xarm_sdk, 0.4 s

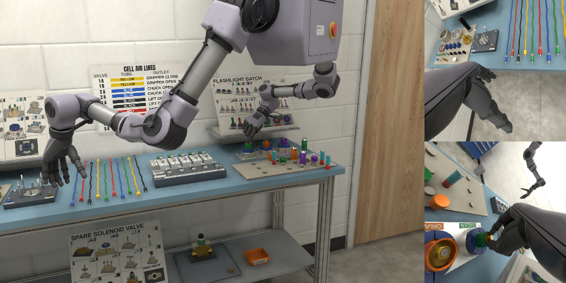R 400 -389 949, 39 20 -90, -20 97 13, 4, tips 14 32 124, 21 58 126, 5 44 67, -12 41 60, -27 39 54. L 492 451 1021, -37 -5 -93, -93 -7 37, 96, tips 15 12 123, 26 -105 124, 5 -106 125, -16 -106 122, -40 -102 103. Base. Camera -441 945 1402, 60 -75 -28, -79 -61 -3
right.set_servo_cartesian([400.4, -389.2, 948.8, 171.8, 25.0, -171.9])
right.set_gripper_position(32)
right.move_thumb(14.4, 32.5, 124.0)
right.move_index(21.4, 58.1, 125.6)
right.move_middle(5.0, 44.3, 67.2)
right.move_ring(-11.5, 40.9, 59.8)
right.move_little(-27.4, 38.9, 53.9)
left.set_servo_cartesian([491.7, 450.9, 1021.4, 158.3, -1.0, -85.1])
left.set_gripper_position(850)
left.move_thumb(15.0, 12.0, 123.1)
left.move_index(25.9, -105.4, 124.4)
left.move_middle(5.0, -106.2, 125.3)
left.move_ring(-16.1, -106.3, 121.7)
left.move_little(-39.7, -102.0, 103.2)
base.move(0.0, 0.0, 0.0)

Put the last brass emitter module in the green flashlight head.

right.set_servo_cartesian([395.2, -390.7, 953.9, 172.1, 24.4, -171.9])
right.set_gripper_position(232)
right.move_thumb(15.4, 15.7, 124.7)
right.move_index(23.6, 75.6, 125.3)
right.move_middle(5.0, 43.3, 72.2)
right.move_ring(-11.5, 39.9, 63.8)
right.move_little(-27.4, 37.9, 57.9)
left.set_servo_cartesian([491.6, 451.0, 1021.4, 158.3, -1.0, -85.1])
base.move(0.0, 0.1, 0.0)
